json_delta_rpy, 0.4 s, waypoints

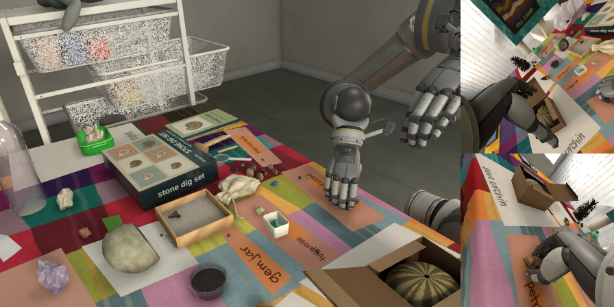R 590 -125 16, 1 0 -100, 77 63 0, 23, tips 13 20 104, 18 56 105, 3 56 105, -10 51 103, -23 52 92. L 597 24 234, 0 0 -100, -100 0 0, 81, tips 13 10 103, 18 -89 104, 3 -90 105, -11 -90 102, -24 -88 86. Camera 1080 311 475, -40 -79 -47, -86 50 -9

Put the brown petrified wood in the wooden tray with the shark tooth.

{"right": {"position": {"x": 3.8, "y": -2.1, "z": 32.3}, "rotation": {"roll": 0.0, "pitch": 0.0, "yaw": 0.5}, "grip": 0.08, "thumb": {"thumb_x": 0.0, "thumb_y": 10.0, "thumb_z": -1.6}, "index": {"index_x": 0.0, "index_y": -5.4, "index_z": -1.0}, "middle": {"middle_x": 0.0, "middle_y": -2.5, "middle_z": -0.9}, "ring": {"ring_x": -0.1, "ring_y": -2.9, "ring_z": -0.9}, "little": {"little_x": 0.1, "little_y": 0.4, "little_z": 0.0}}, "left": {"position": {"x": 0.1, "y": 0.1, "z": 0.1}}}
